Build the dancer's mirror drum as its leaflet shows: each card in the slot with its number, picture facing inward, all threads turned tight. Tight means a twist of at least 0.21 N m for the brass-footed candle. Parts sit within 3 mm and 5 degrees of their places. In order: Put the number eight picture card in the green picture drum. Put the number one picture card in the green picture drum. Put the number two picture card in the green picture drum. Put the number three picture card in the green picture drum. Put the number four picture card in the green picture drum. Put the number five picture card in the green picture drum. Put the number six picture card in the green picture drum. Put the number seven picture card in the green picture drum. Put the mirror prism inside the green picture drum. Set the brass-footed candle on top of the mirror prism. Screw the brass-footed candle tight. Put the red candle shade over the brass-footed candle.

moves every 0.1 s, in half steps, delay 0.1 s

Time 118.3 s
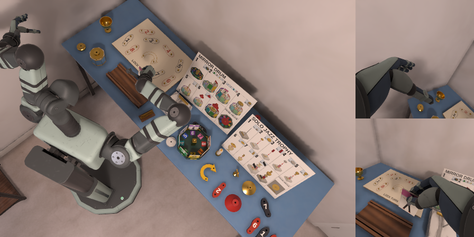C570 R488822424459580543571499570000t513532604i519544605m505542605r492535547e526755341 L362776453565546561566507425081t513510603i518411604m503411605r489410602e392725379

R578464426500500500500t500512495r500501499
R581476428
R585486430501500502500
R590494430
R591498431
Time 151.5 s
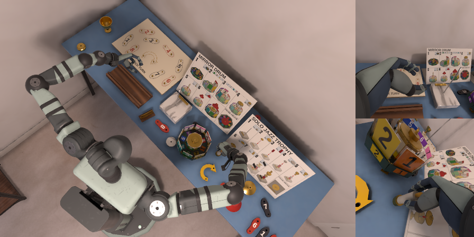C570 R597880336500600500456500590015t513523604i520551605m505549605r492534554e582784270 L480814425570561463453500412036t512485604i520436605m505437605r492466556e378779377

R499480499i499492498m500492497 L541546436501496499500
R499448496t500514496r500500498 L553556421500496497500
R500416497r500500498 L556558418499496499500
R499400499t500515496m500491496r500500498 L552558419499496499500
R494396500500498500500t500517494i498491496m499490495r500500498 L552560419500496497500
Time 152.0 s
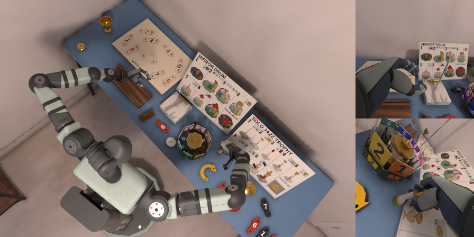C570 R597868336500600500456500590014t513523604i520551606m505549606r492534551e582778266 L492827409571561464455500410036t512485604i520436605m505437605r492466556e381779380

R484400501499490501500t501520494i498490496m499489495r500501498 L553558421500496497500e560504537
R475404506499482501500t501521493i498490496m499489494r500501498 L555558419500496497500
R459412510500474500500 L553560421
R448422513500468500500r500501499 L552558422500496497500
R442440513500464500500 L553558421
